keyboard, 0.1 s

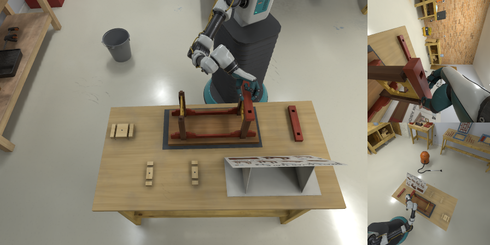R 231 905 668, 6 73 -68, 100 -8 0, 29, tips 15 24 124, 24 69 126, 7 67 125, -10 40 57, -21 38 54. Base. Camera 1156, -5 85 52, 100 6 0

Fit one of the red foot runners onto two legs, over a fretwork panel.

> f2 w1 x14
